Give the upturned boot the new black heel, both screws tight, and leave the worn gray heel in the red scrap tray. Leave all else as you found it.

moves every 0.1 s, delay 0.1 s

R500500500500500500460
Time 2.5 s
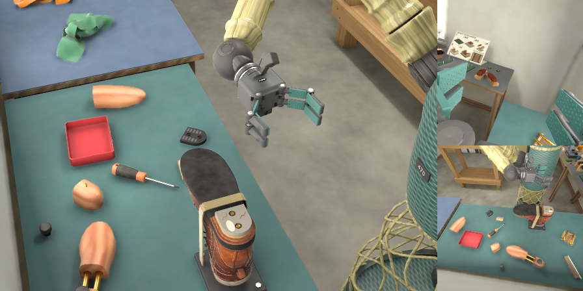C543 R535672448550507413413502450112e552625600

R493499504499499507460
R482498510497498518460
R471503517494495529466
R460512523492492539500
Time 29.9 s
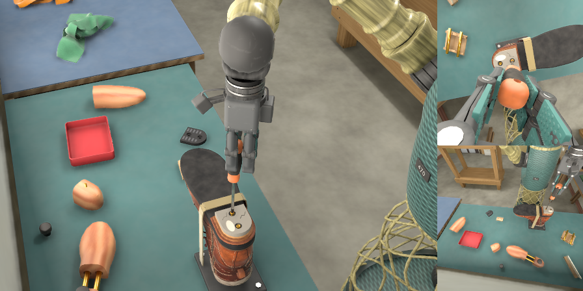C543 R509672429498600499506501600029e536621546

R498503506500445498500e481528507
R497503505500445498500e481528505
R496503504500446498500e483526503
R496503503500450498500e486524501
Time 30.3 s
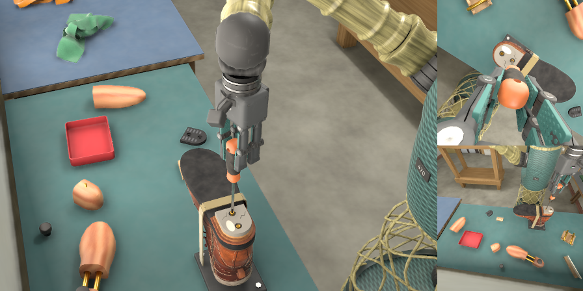C543 R508672432500600499432500573029e529631549

R498503502499469498500e490517501
R499503501499489498500
hold
hold
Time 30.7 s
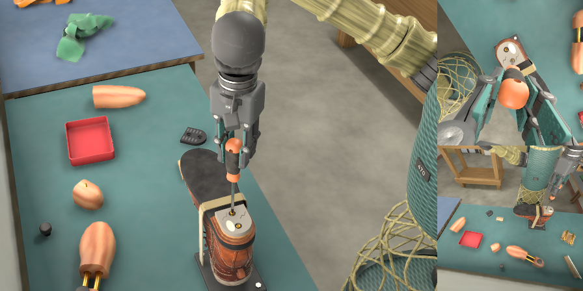C543 R507672433500600499410501543029e525637549

R501498499
R501494499500502499500
R503494498500521499500
R504497498500541499500e510484501
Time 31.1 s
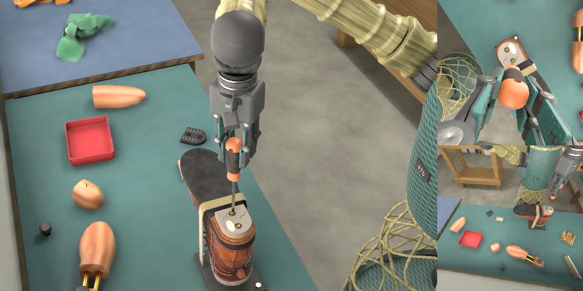C543 R507671432501600500413501549029e526636548

R504499496500550500500e512482500
R503499495500553500500e514479499
R503499495500554500500e516476497
R502499494500554500500e518476495
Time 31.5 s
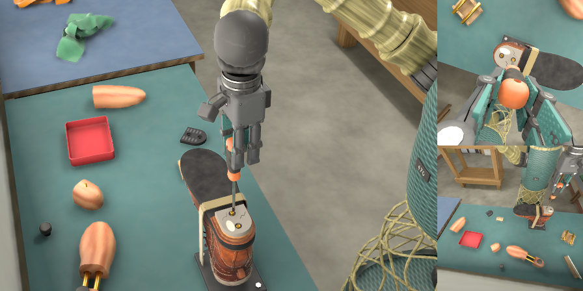C543 R508670430501600498471502596029e531628548

R500499494500554500500e518476492
R498499494501554500500e519476491
R497499495501555500500e520476489
R497499495500556501500e521476488
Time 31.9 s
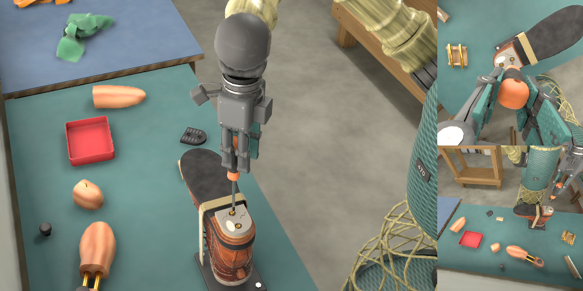C543 R508670428500600499551501586029e539617545

R496499496500556501500e522476488
R495500497500556500500e523477485
R494500498501557500500e524478484
R493499499501557500500e525479483
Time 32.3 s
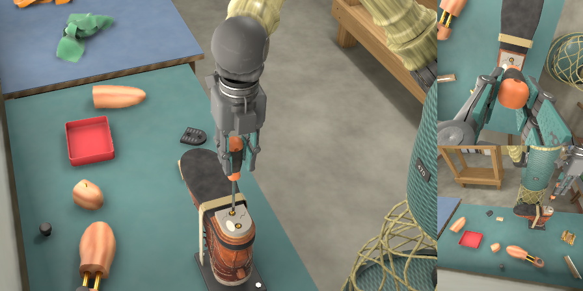C543 R506671426499600499599501517029e548607539

R494499501500556500500e526479484
R495499503500556501500e528479483
R495499504501557501500e528480482
R496499505501557500500
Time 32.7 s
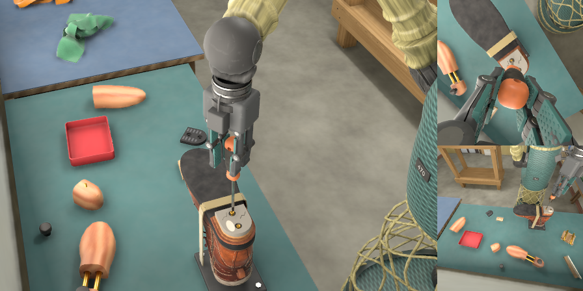C543 R503670427499600501577502436029e560598532

R497499505500556500500
R498499506500557500500e531485478
R499499506500557500500e531487478
R500500506501556500500e532487476
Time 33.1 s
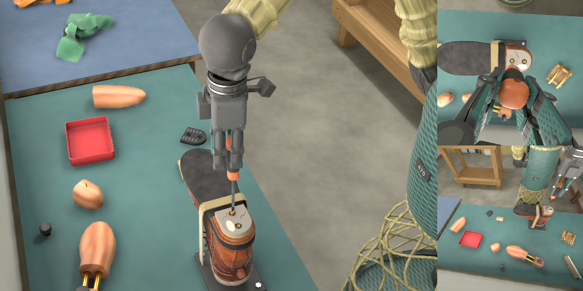C543 R502670429500600501500501400029e573590523

R501502505501543500500e525490480
R501505502500521500500
R500507500500492500500
R499505497500464500500
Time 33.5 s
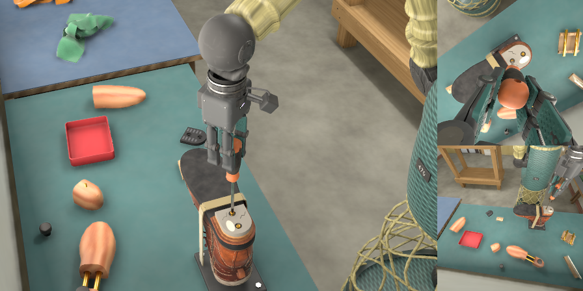C543 R503672431501600501453501412029e582586515

R499504494500447500500e468513523
R500504493501442500500e464517525
R501504494500442499500e464518525
R503504496499442499500e466519524
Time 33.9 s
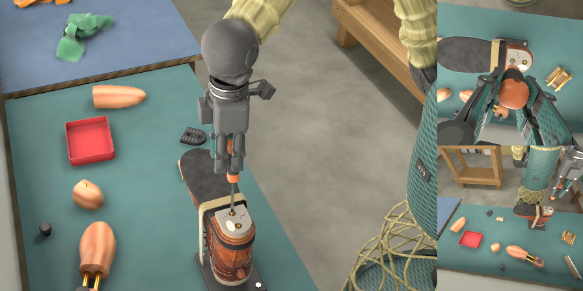C543 R503672428498600502528503404029e572591523

R504504496500442499500e467520523
R505504496500442499500e468522520
R505504498500442498500e469523520
R506504499500442499500e470524519
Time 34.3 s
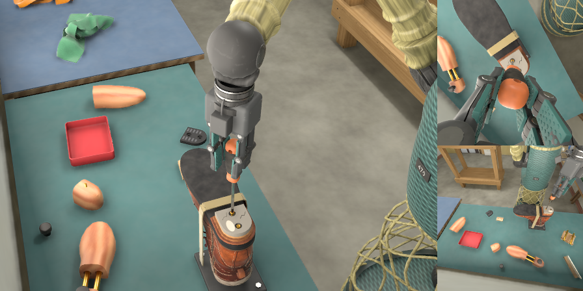C543 R504672426497600501591503459029e559598532

R506504501500442499500e470525519
R506504502500442498500e471526518
R505504503500442498500e473526516
R505504504500442499500e474527515
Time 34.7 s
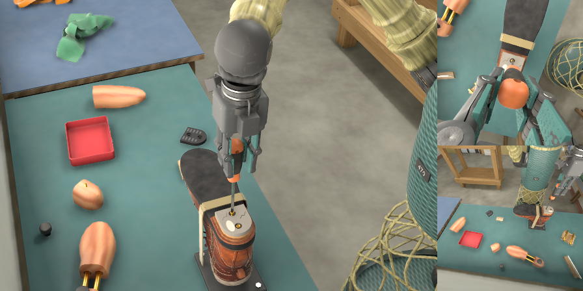C543 R507672426497600499590503543029e548608539

R504504505500443499500e474528514
R503504506500444498500e475529513
R501504506500445498500e477529511
R500504506500444498500e479528509
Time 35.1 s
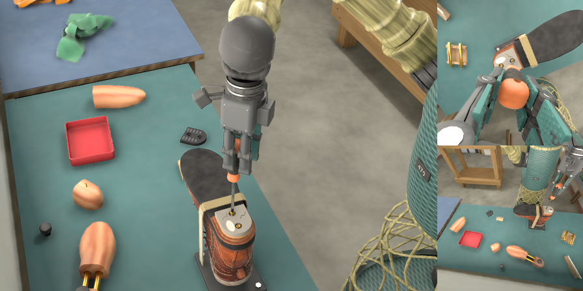C543 R509672429498600499527502596029e538618545

R499504506500444498500e480528508
R498504506500445498500e480528506
R498503505500445499500e482527504
R496503504500446499500e483527502
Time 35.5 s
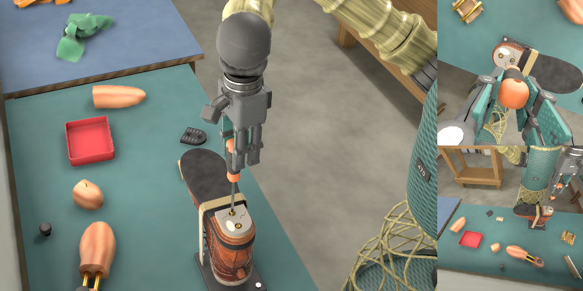C543 R508672431499600499447501585029e530629548

R496503503500450498500e485525500
R497503502500469498500
hold
R501503500500497499500
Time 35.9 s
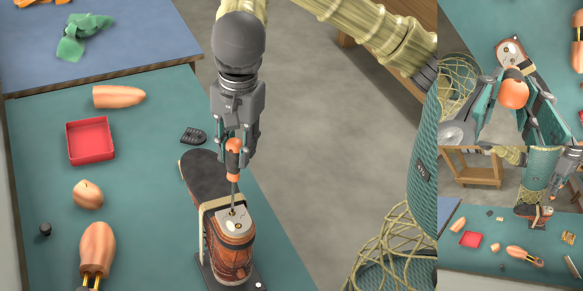C543 R507672432500600500410500544029e525637549

hold
R500503500500499498500
R500502500
R500498500
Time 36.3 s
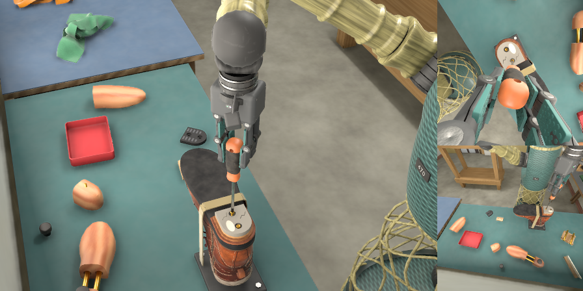C543 R507672432500600499410500543029e525637549

R501494499500503498500
R503494498500522499500
R504496497500541500500e510484501
R505498496500550500500e512481500
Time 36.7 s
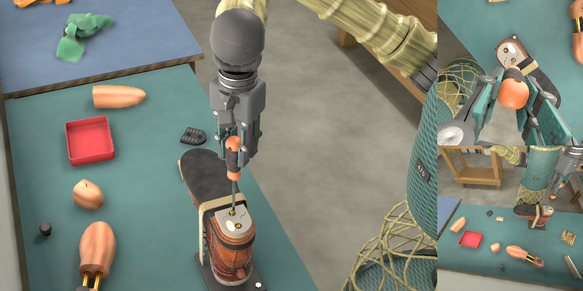C543 R507670432501600499422501562029e527634548

R503500496500553500500e514478499
R502500495500554500500e516477497
R501499494500554500500e517476494
R500499493500554500500e518476492
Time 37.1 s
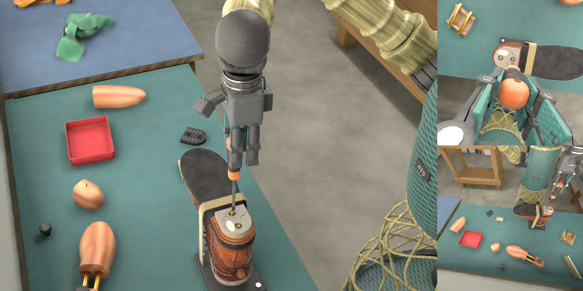C543 R509670430501600498491502600029e533625548

R499499494500554500500e519476491
R498499495501555500500e520477490
R497499495501556501500e521476488
R495500496500557501500e523476487
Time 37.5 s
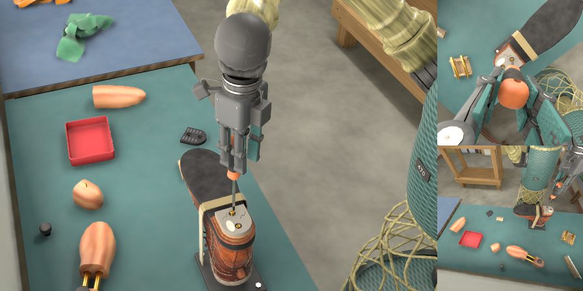C543 R508670427499600499568501573029e541615544

R494500497500556500500e524477486
R494499499500556500500e524478485
R494499499501557500500e524478484
R494499501501557500500e525479483
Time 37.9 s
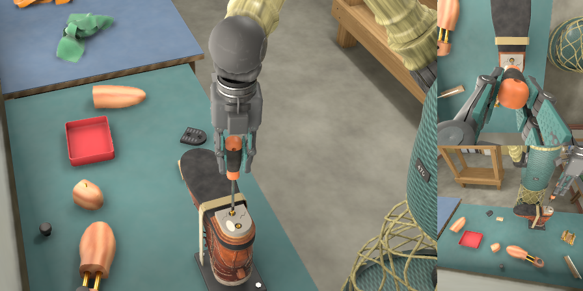C543 R505670426499600500600501495029e551605537

R494499502500556501500e527480483
R495499504500556501500e528481482
R496499505500557500500e529482481
R497499505501557500500e530483479
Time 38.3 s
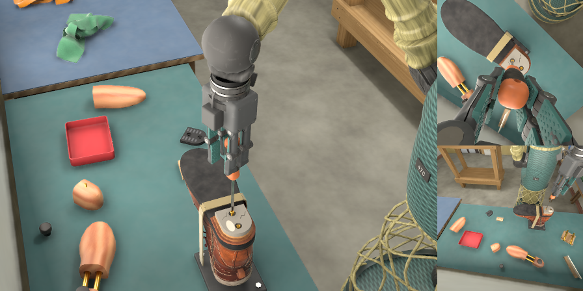C543 R503670427499600501561501421029e563596530

R498499506501556500500e530484478
R500499506500556500500e532484477
R501500506500557500500e533486476
R501502505501544500500e525491480
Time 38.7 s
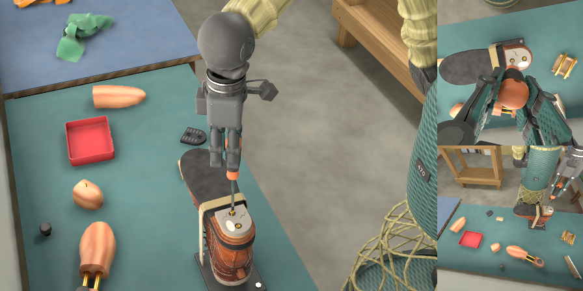C543 R502670430501600501479501402029e576589520

R501506502501520500500
R500507499500492500500
R499504497500464500500
R499504495500448500500e468513524
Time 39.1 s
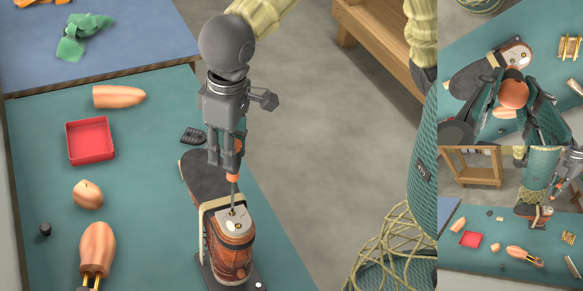C543 R502671430500600502465502406029e581587516

R500505494500443499500e464517526
R501505495500442499500e465518524
R503505495500442499500e466519523
R504505495500442499500e467521522
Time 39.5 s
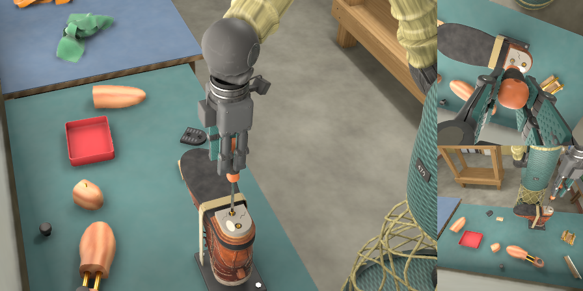C543 R503671428498600502538502407029e568593525

R505505496500441499500e468522520
R505505498500441499500e468523520
R506505499500442499500e469524520
R506505501500442498500e470525519
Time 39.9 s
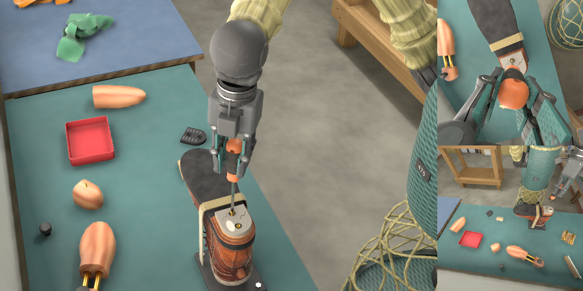C543 R505671426497600501598503480029e556601534

R505505502500442498500e472526518
R505505503500442498500e472527516
R505505504500442499500e473528516
R504504505500443499500e475528515
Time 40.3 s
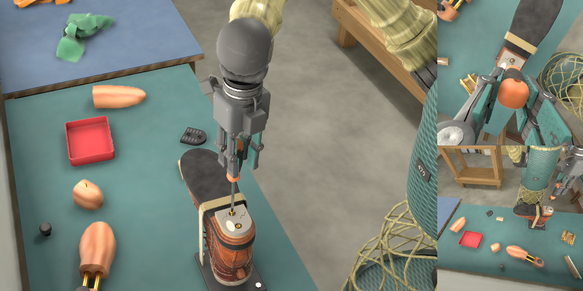C543 R508671427497600499579503562029e545610541

R502504506500444498500e476528513
R501504506500445498500e477528511
R501504506500444498500e479528509
R500504506500445499500e480528507
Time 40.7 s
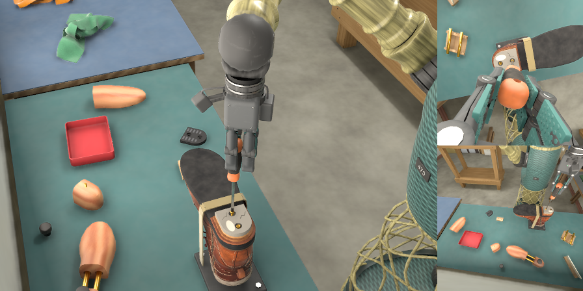C543 R509671429498600499507502600029e536621546

R498504506500445498500e480528506
R497504505500445498500e482527504
R496503504500446498500e483527502
R496503503500450498500e485525500
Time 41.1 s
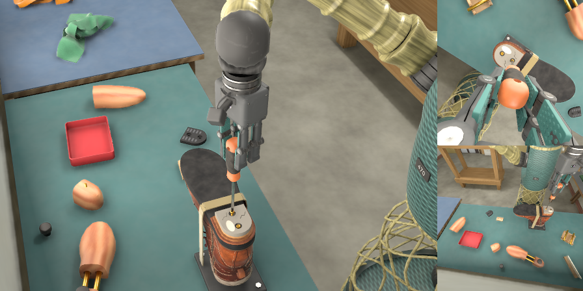C543 R508671432500600499431500573029e529631549

R497503502500469498500
hold
R501503500500497499500
hold
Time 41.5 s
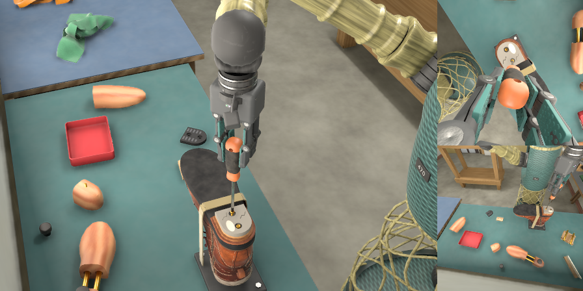C543 R507671432500600499410500543029e525637549

hold
R500498500500500498500
R501494500500503498500
R503494498500521499500e505492500
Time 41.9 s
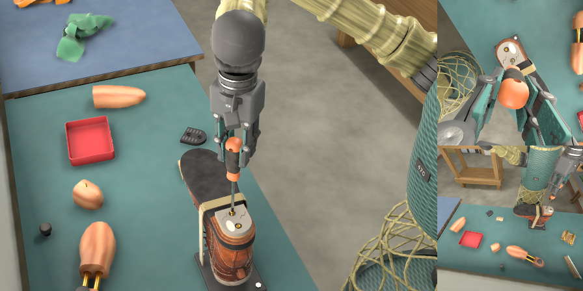C543 R507671432501600500410501543029e525637549

R504497497500541500500e510484501
R504499496500551500500e513479501
R503499495500554500500e515477499
R502499494500554500500e516477497
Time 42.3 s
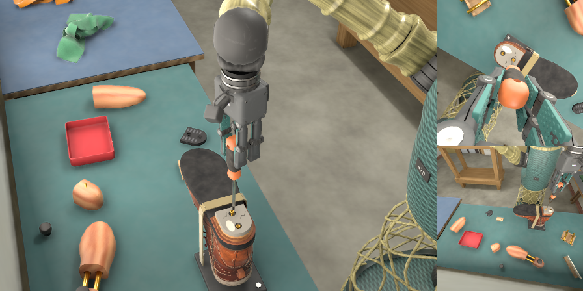C543 R508670431501600499452502588029e529630548

R502499494500554500500e517476495
R500499494500554500500e518476493
R499499494500554501500e519476491
R497499495500555500500e520476490
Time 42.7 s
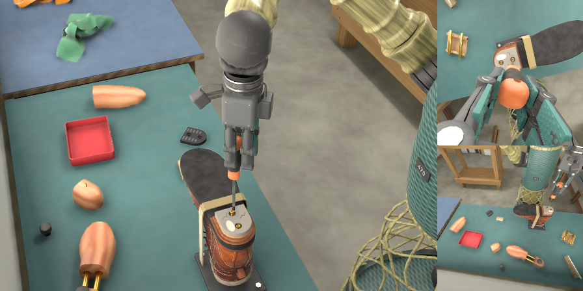C543 R508670428500600498532502595029e536620546

R497499495500556500500e522476488
R495500496501557500500e523477486
R495500497501556500500e523477485
R494499498500556501500e524477485
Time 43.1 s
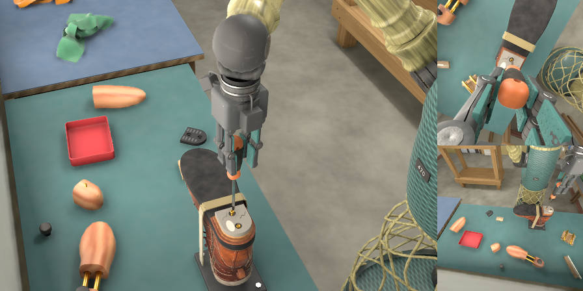C543 R507670426499600499593501538029e546610540

R494499500500557501500e525478484
R494499501501557500500e525480483
R494499502501556500500e526480482
R494499504500557500500e528480482
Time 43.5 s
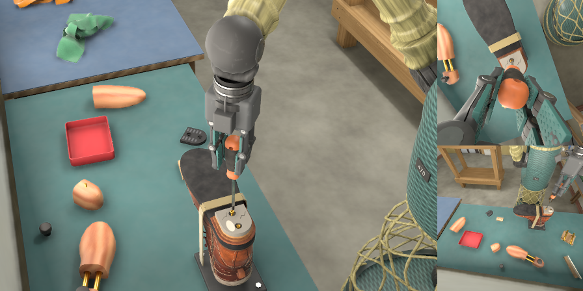C543 R504670426499600501589502454029e556600534

R496499505500557500500e529482482
R498499506501556500500e529483480
R498500506501556500500e530484479
R499500506501557501500e532485478
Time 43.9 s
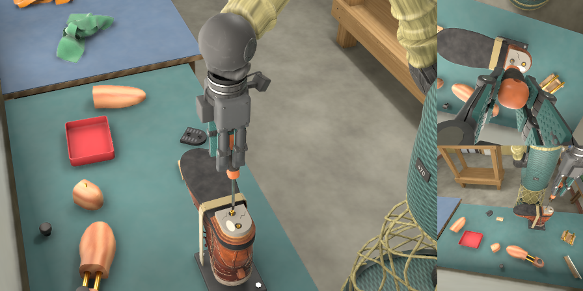C543 R502670429500600502522502402029e569592525

R501499506500557501500
R501501505500543500500
R501506502500520500500
R499508499500492500500
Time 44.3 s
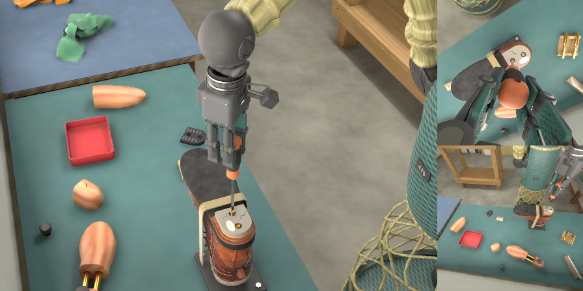C543 R503670431501600501453502412029e582587516

R499504496500464500500
R499504495500448500500e467513524
R500505494500443499500e463517526
R501505494500442499500e464519524
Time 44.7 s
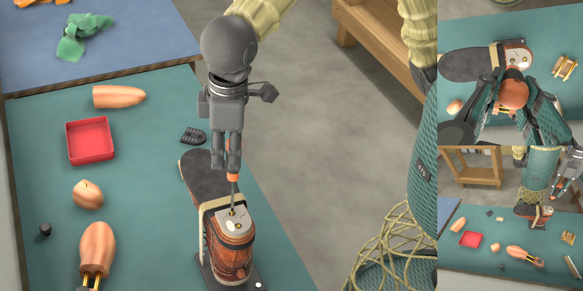C543 R502671429499600502506502400029e575589520

R503505495500441499500e466520523
R504505496500441499500e467520522
R505505497500442499500e468521521
R505505498500442499500e468523519
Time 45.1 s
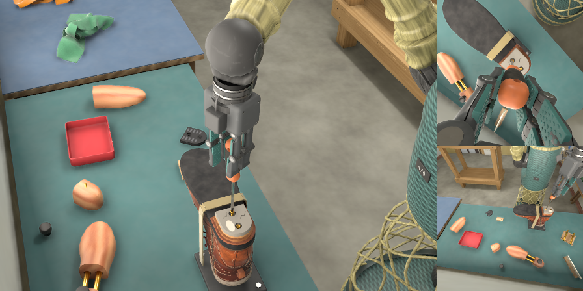C543 R504671426497600501580503440029e562596530

R506505499500442499500e470524518
R506505500500442499500e471525518
R506505502500442499500e471526517
R505505503500442498500e472527516
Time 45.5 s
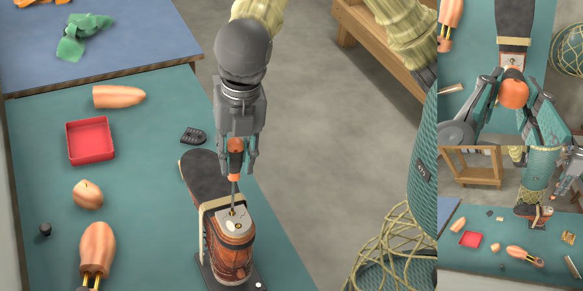C543 R507671426496600500597503523029e551605538

R504504504500442498500e473528516
R504504505500443498500e474528515
R503504506500444498500e476528513
R501504506500444498500e477529512
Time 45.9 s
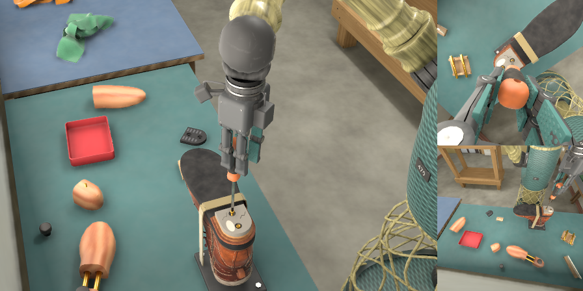C543 R509671428498600499547502588029e540615544

R500504506500444498500e478529510
R499504506500445498500e480528508
R498504506499446499500e481528507
R497504505499447499500e482527505
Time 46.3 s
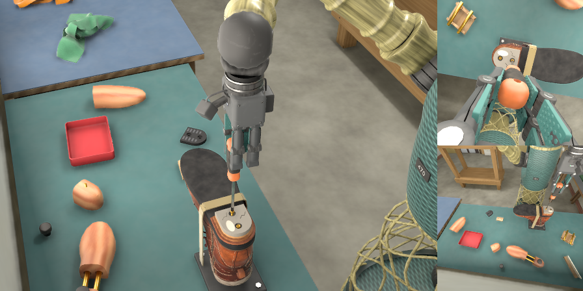C543 R509671430499600499466501594029e532626548

R496503504500447498500e483526502
R496503503500449498500e485525501
R497503502499467498500e490518501
R499503501499487498500
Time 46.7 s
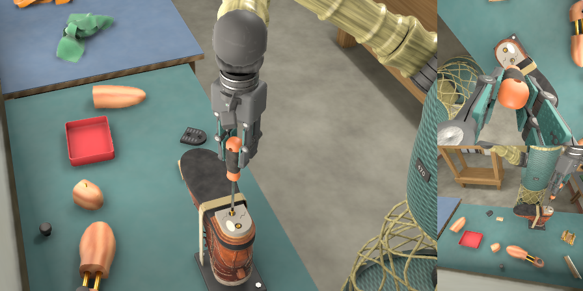C543 R507671432500600500412500547029e526635549

hold
hold
R501498499
R501494499500503498500
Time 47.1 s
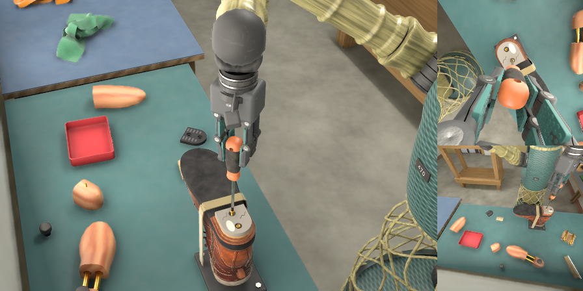C543 R507671432500600500410500543029e525637549

R503494498500521498500
R504496498499541499500e509485502
R504498497500550500500e511481501
R503499496500553500500e514478499
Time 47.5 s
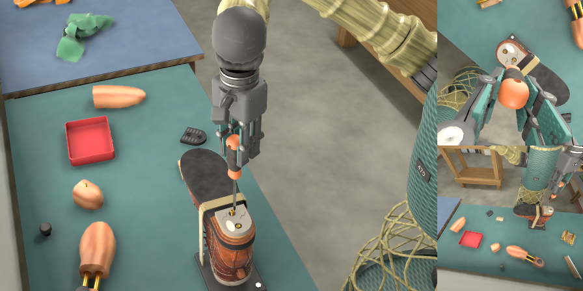C543 R508669431502600499435502576029e528633548

R503500494500554500500e516477497
R502499493500554501500e517476494
R499499494501554501500e518476492
R498499494500554500500e519476491
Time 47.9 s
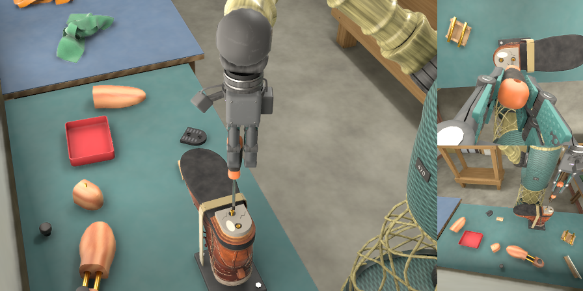C543 R509669429500600498512502599029e534623547

R497499494500555500500e520476491
R497499495500556500500e521476488
R496500496500556500500e523477487
R495500497501556500500e524477486
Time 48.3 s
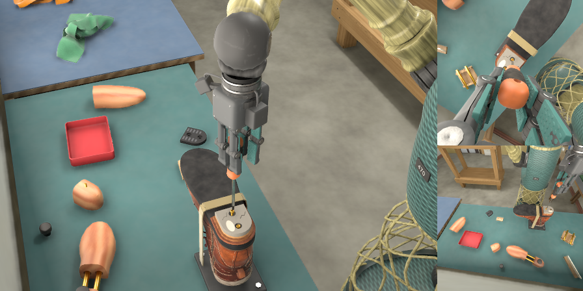C543 R507669427499600499582502557029e543612542

R493499499501557500500e524477485
R494499500500557501500e525478485
R494499501500557501500e526479484
R495499502500556500500e526480482
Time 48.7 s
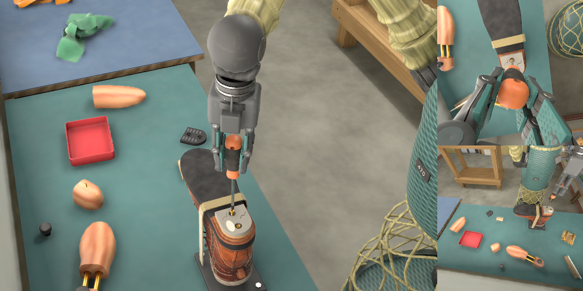C543 R505670426498600500596502474029e554602536

R495499504501556500500e527481482
R495499505501557500500e529482481
R497499505500557500500e530482480
R498500506500557500500e531483479
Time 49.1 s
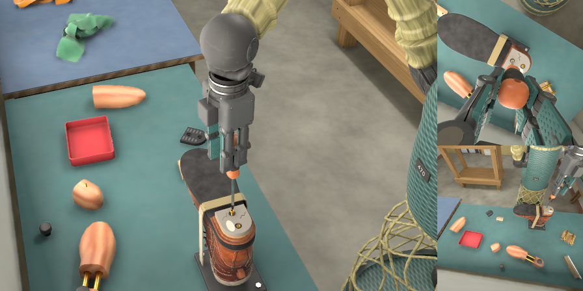C543 R502669428499600501542502409029e565594528

R500500507501556500500e532485477
R501499506501556500500e532487476
R501501504500544500500e525491480
R501506502500521500500e511496490
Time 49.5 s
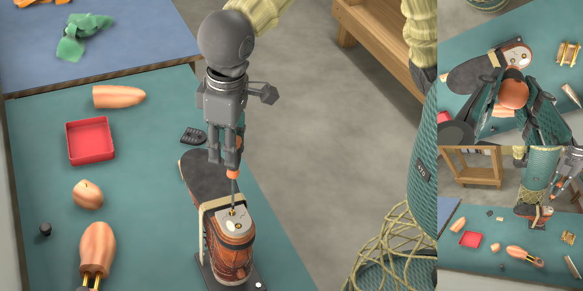C543 R503669430501600502461502408029e579587518

R500507499500492500500e494503503
R499505497500464500500e477509516
R499504495500447500500e467513523
R500504494500442499500e464516525
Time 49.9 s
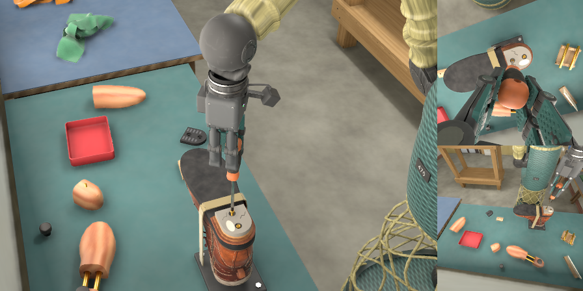C543 R502671430499600502484502401029e578588518

R501505494500442499500e465518523
R503505495500442499500e466520522
R504505495500442499500e467521522
R505505496500442499500e468522520
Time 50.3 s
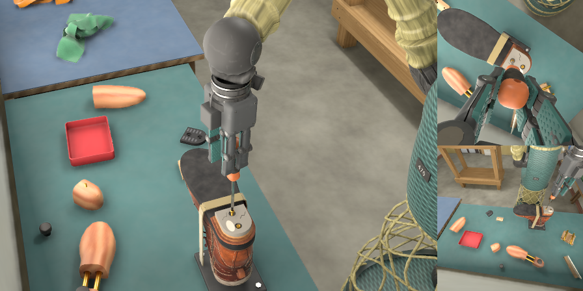C543 R503671427498600501565503424029e565595528

R505505497500441499500e469523520
R506504499500441499500e470524519
R506504501500442499500e471524519
R506504502499443499500e472525518
